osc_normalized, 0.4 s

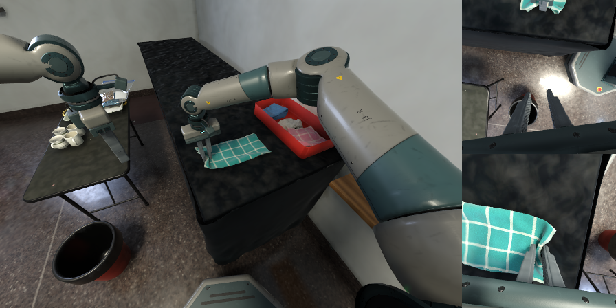R 619 47 14, 2 -4 -100, -31 95 -5, 15. L 516 288 162, 0 0 -100, -82 -57 0, 35. Base. Head -6 46. Camera 135 -6 524, 69 -7 -72, -10 -100 0

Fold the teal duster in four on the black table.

[0.012, -0.033, 0.001, 0.002, -0.002, 0.004, 0.89, 0.000, 0.000, 0.000, 0.000, 0.000, 0.000, 0.46, 0.000, 0.000, 0.000, 0.000, 0.000]
